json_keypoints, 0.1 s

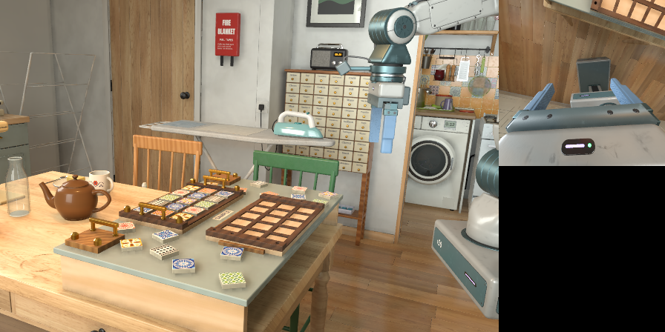R 394 130 401, 0 0 -100, 0 -100 0, 110. Base. Camera 600 1054 556, 6 -97 -23, -100 -7 4
{"arm": {"points": [394.4, 130.2, 521.5, 394.3, 195.1, 401.4, 394.3, 65.1, 401.5]}, "base": [0.0, 0.0, 0.000]}

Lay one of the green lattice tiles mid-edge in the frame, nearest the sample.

{"arm": {"points": [393.8, 130.1, 521.6, 393.8, 195.1, 401.6, 393.8, 65.1, 401.6]}, "base": [8.5, 0.4, 0.092]}
